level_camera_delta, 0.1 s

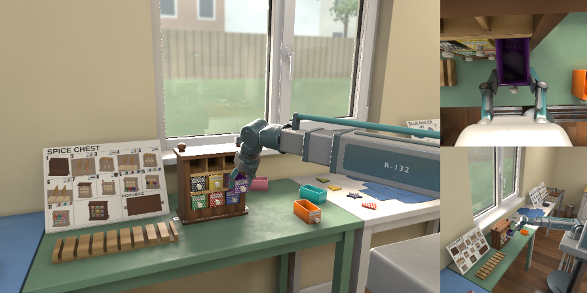R 67 364 998, -17 86 47, 94 0 35, 53. Base. Camera 1318, 0 23 97, 100 0 0

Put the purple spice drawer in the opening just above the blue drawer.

R489500529500500500491
